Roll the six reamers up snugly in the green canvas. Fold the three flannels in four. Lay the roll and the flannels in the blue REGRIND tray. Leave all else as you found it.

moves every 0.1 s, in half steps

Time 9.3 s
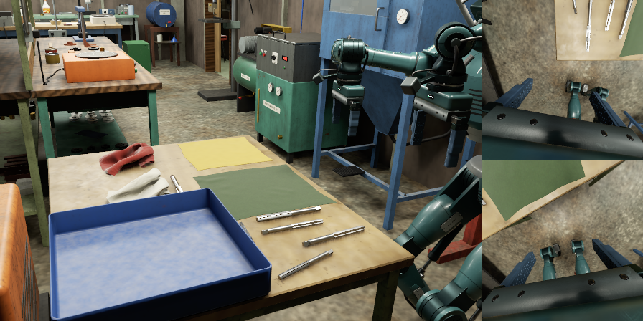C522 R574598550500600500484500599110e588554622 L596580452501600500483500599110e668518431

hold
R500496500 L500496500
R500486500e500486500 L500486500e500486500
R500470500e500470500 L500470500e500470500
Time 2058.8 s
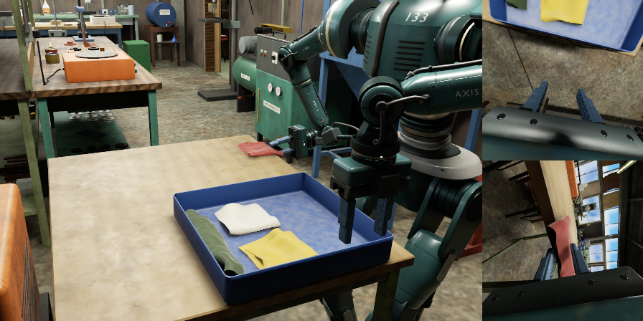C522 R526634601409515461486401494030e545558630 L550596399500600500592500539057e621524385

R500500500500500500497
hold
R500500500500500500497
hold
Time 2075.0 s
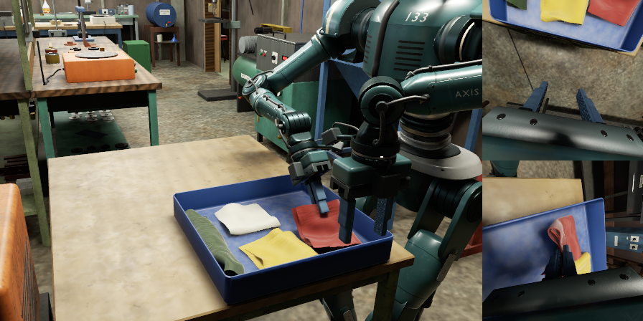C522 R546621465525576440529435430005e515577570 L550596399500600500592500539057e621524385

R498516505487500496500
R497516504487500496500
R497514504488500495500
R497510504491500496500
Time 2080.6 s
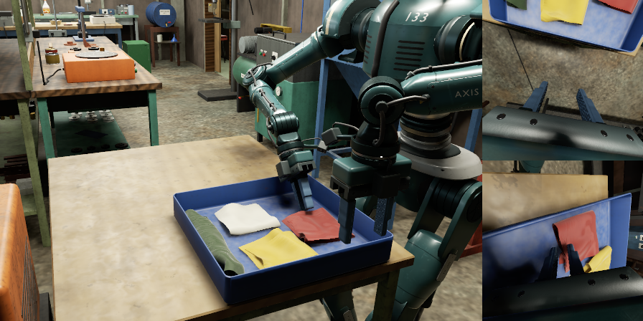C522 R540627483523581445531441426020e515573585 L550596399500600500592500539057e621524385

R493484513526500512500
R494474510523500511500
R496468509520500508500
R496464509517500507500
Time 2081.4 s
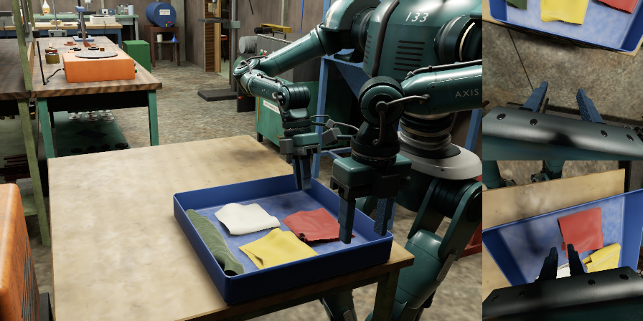C522 R538615486512595470537468413020e508566573 L550596399500600500592500539057e621524385

hold
hold
R500500500
hold
R500500500500502500524
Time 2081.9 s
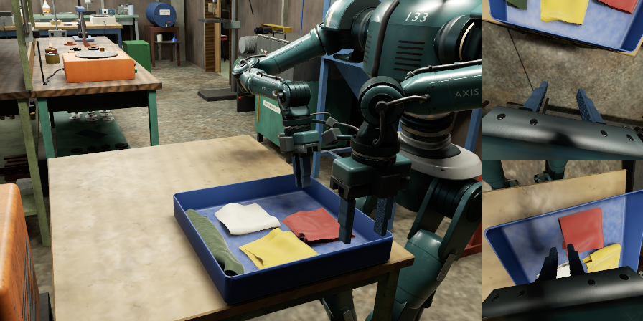C522 R538614486512595472537469413020e507565572 L550596399500600500592500539057e621524385

hold
R500500500500504500500
R501502497503512501500
R501502497504522500500
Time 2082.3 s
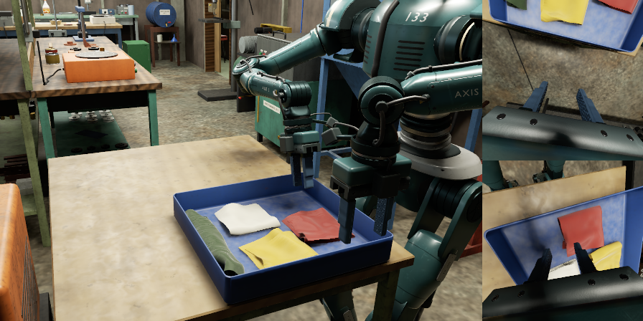C522 R538615486511595472533470411044e507565572 L550596399500600500592500539057e621524385

R501504497506530499500
R500504496508536498500
R500504496509538500500
R500504496509538500500
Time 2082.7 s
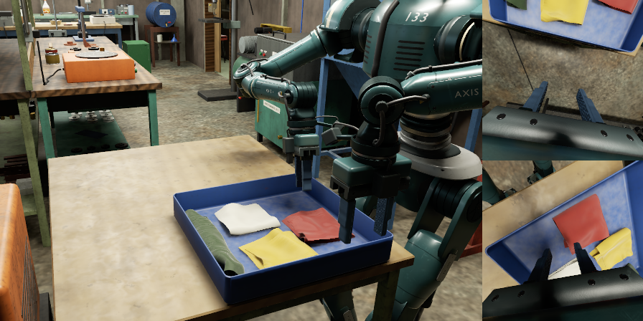C522 R538615485505597475510475404044e508568568 L550596399500600500592500539057e621524385

R501504497509538500500
R501504497509538500500
R500504496509538500500
R502504495508538498500
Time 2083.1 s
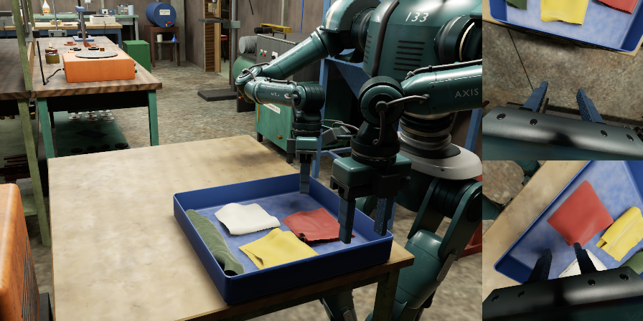C522 R538616485499598480486480403044e510571563 L550596399500600500592500539057e621524385

R500504496508538498500
R500504496509536500500
R501504497509536500500
R501506497508538498500
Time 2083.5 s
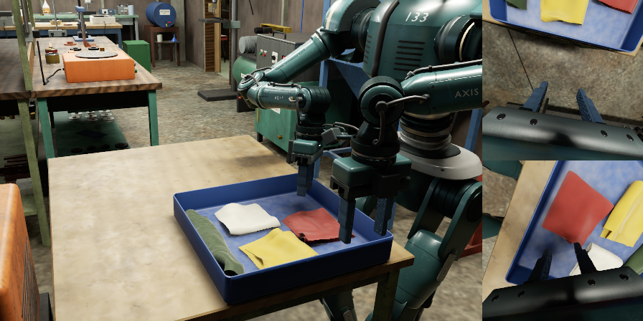C522 R538617484495599488456487411044e512573558 L550596399500600500592500539057e621524385

R501508497507538496500e517522485
R500510496506538495500
R503510496504538494500
R501510497504538494500
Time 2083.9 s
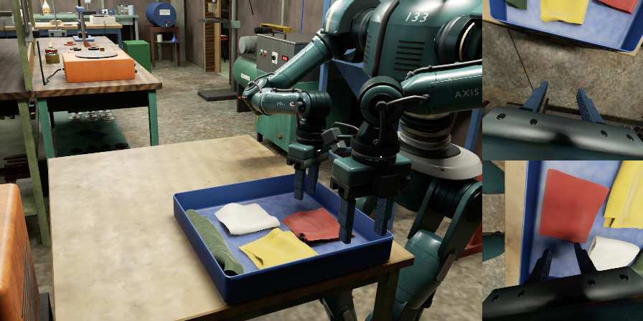C522 R539619483496600493435493424044e515578556 L550596399500600500592500539057e621524385

R501512497504538494500
R501512497504538494500
R501512497504538494500
R501512497505538493500
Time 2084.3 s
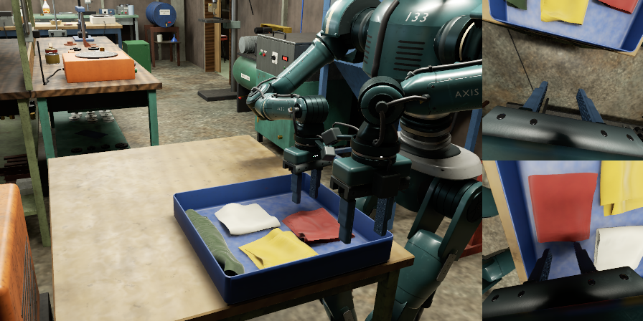C522 R539621483500600497416498446044e518581555 L550596399500600500592500539057e621524385

R501512497505538493500
R501512497504536494500
R501512497504536494500
R501510497504536494500
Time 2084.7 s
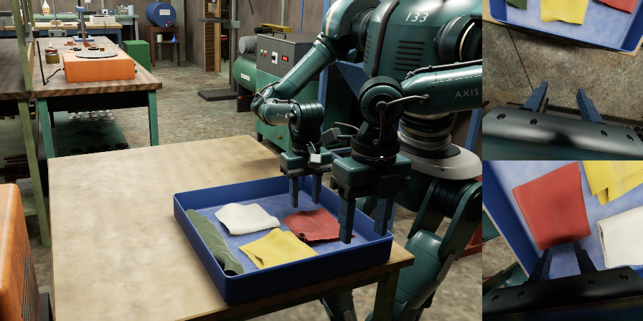C522 R539624482505600500403505474044e521584554 L550596399500600500592500539057e621524385

R501510497504532494500
R501508497503526496500
R500504500501518497500
R500502500
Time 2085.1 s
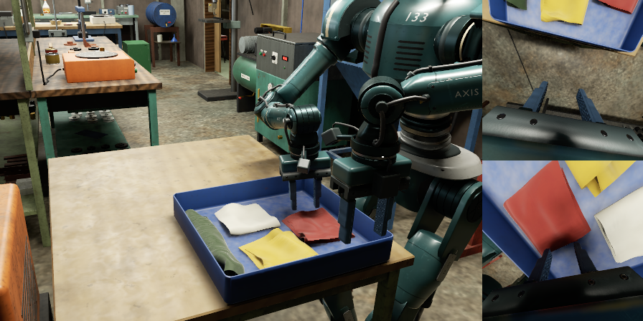C522 R539626482509600500401509494044e524586554 L550596399500600500592500539057e621524385

R500502500500502500500
hold
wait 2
R500502500
R502506499
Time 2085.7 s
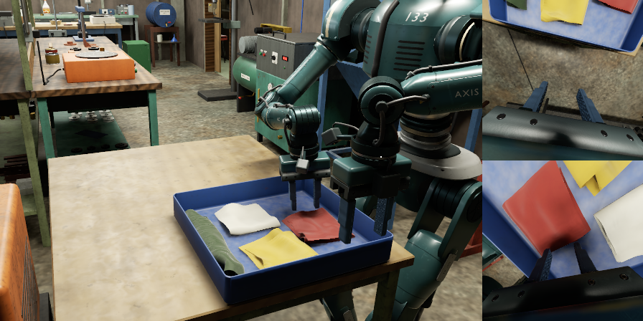C522 R539626482509600500401509495044e524586554 L550596399500600500592500539057e621524385

R503512501
R503514501
R502514499
R502510499
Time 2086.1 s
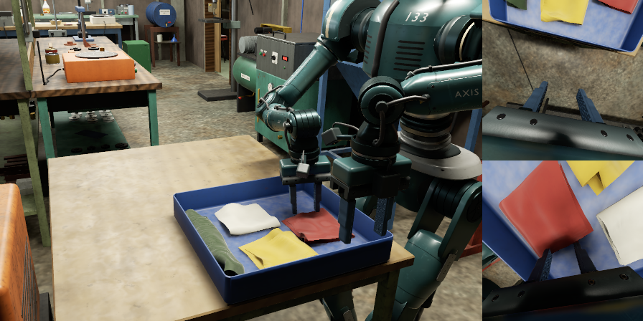C522 R540629482509600500401509495044e525587554 L550596399500600500592500539057e621524385

hold
hold
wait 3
R500502500
hold
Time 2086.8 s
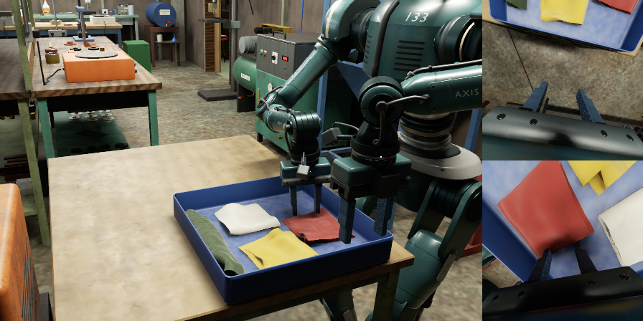C522 R540630482509600500401509495044e525587554 L550596399500600500592500539057e621524385

R500504500
R500504500
R500504500
R498504501
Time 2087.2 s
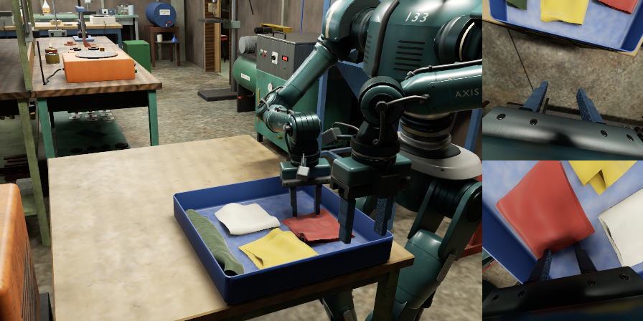C522 R540630482509600500401509495044e525587555 L550596399500600500592500539057e621524385

R498506501502500499500
R500506500
R500498500500500500500
hold
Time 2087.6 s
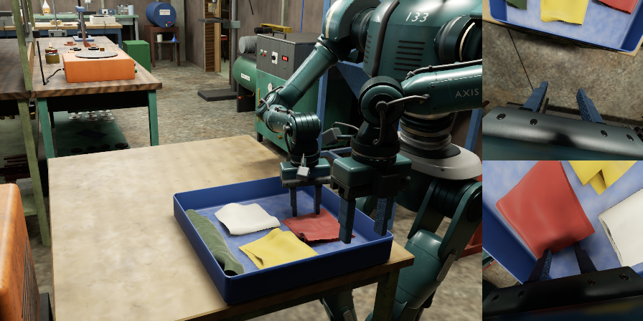C522 R540630482509600500401509495044e525587554 L550596399500600500592500539057e621524385

hold
R500502500
hold
hold
hold
R500502500
hold
R500504500
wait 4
R500500500
hold
R500500500
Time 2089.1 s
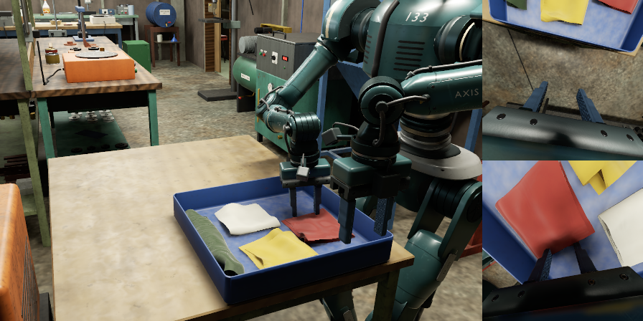C522 R540630482509600500401509495043e525587555 L550596399500600500592500539057e621524385

R501496502502500499500
R499492503
R498492501
R497496504
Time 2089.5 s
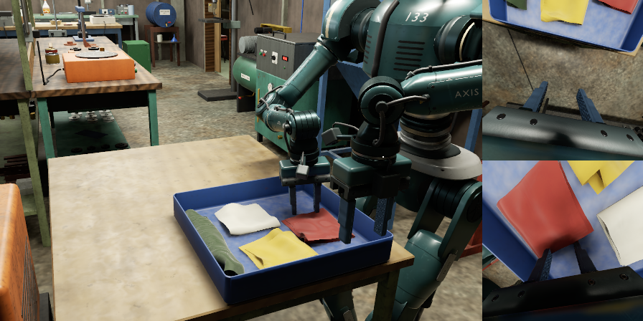C522 R539629482509600501401509495044e525587554 L550596399500600500592500539057e621524385

R497502504
R499506503
R501508502
hold
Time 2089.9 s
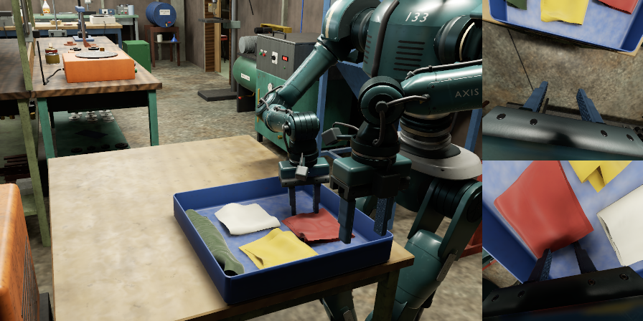C522 R539630483509600501401509495044e525587555 L550596399500600500592500539057e621524385

R500504500
hold
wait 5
R500502500
hold
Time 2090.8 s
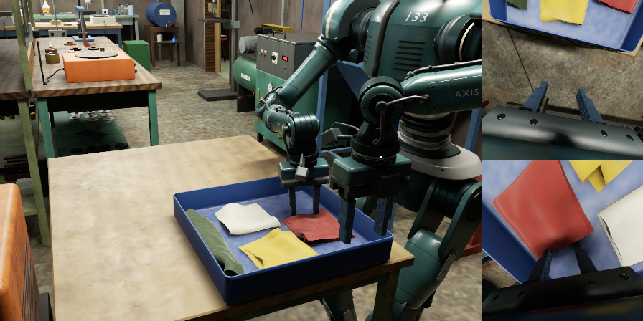C522 R539631483509600501401509495044e525587555 L550596399500600500592500539057e621524385

R500504500
R500504500
R500506500
R500500500
hold
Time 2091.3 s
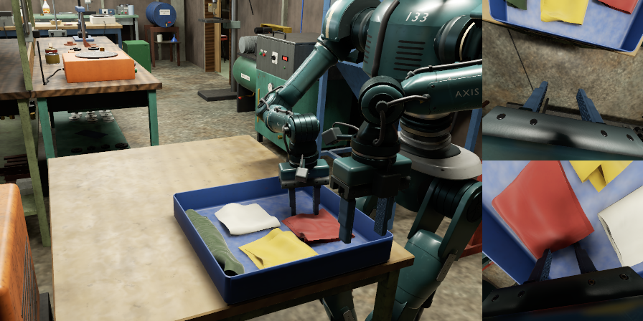C522 R539631483509600501401509495043e525587555 L550596399500600500592500539057e621524385

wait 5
R500502500
hold
R500504500
hold
hold
hold
R500504500500500500500
hold
hold
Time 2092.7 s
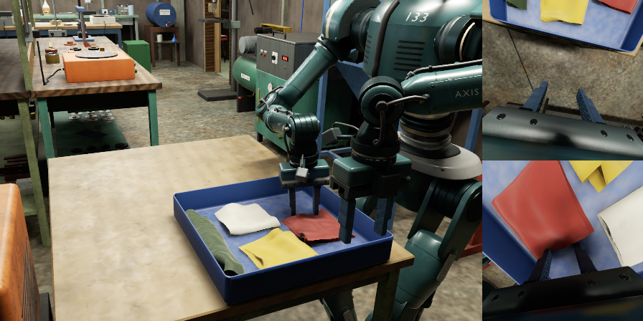C522 R539631482508600501400508495043e525588555 L550596399500600500592500539057e621524385

R498502501500498500529
R493502499499494503500
R485502496499490503500
R483504497499488503500
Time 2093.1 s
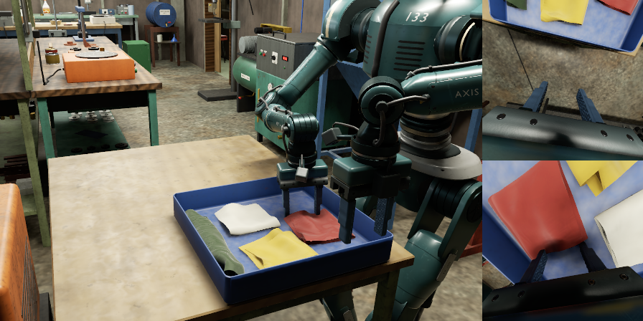C522 R537631482507600500401507490067e524587555 L550596399500600500592500539057e621524385

R486504498501488502500
hold
R497502499
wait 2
R500500500500500500500
